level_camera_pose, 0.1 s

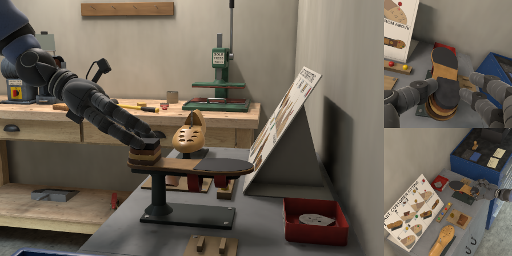R -92 160 749, 84 46 -29, -18 -26 -95, 43, tips 0 -28 174, 15 44 178, -15 30 179. Base. Camera 316, 0 19 98, 100 -1 0
R477540437584546471482474405043t500500500i500500500m500500500 B500500500

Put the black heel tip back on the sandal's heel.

R477540437584546471482474405054t500490500m500511500
